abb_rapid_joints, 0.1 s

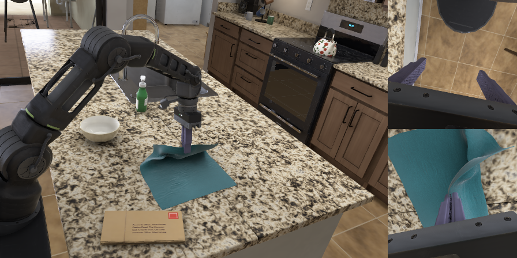R joints 71 17 0 82 -18 66 25, 170 -703 81, -17 -1 -98, 98 2 -17, 2. L joints -64 24 -24 97 -6 74 43, 387 -59 214, 0 0 -100, 0 100 0, 110. Torso joints 579. Camera -646 -221 697, 74 -46 -49, -46 -88 13
T_ROB_R: MoveAbsJ [70.5,17.1,0.1,81.6,-17.8,66.2,25.0], vmax, fine, tool0;
T_ROB_R: g_MoveTo 1.9;
T_ROB_L: MoveAbsJ [-63.7,23.7,-23.7,97.4,-5.9,74.1,43.0], vmax, fine, tool0;
T_ROB_L: g_MoveTo 110.0;
Set_torso [578.7];

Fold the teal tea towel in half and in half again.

T_ROB_R: MoveAbsJ [73.2,15.6,-1.2,83.6,-16.5,64.8,21.0], vmax, fine, tool0;
T_ROB_R: g_MoveTo 0.1;
